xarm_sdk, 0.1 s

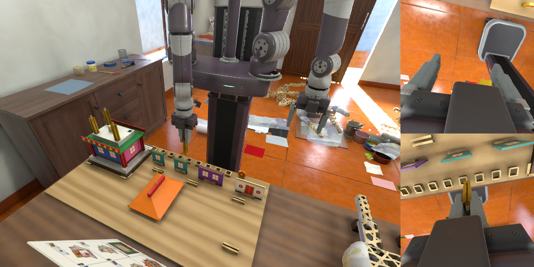R 300 -54 875, 1 0 -100, 0 -100 0, 15. L 165 376 982, 1 1 -100, 0 -100 -1, 94. Base. Camera 893 280 1384, -75 -33 -58, -41 91 1
right.set_servo_cartesian([300.4, -54.4, 874.6, -179.8, -0.3, -0.2])
right.set_gripper_position(138)
left.set_servo_cartesian([164.8, 376.2, 982.4, -179.7, -0.4, -0.1])
left.set_gripper_position(850)
base.move(0.0, 0.0, 0.0)

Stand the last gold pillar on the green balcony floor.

right.set_servo_cartesian([311.4, -95.0, 916.5, -180.0, -0.1, -0.3])
right.set_gripper_position(2)
left.set_servo_cartesian([164.8, 375.4, 982.9, -179.6, -0.4, -0.1])
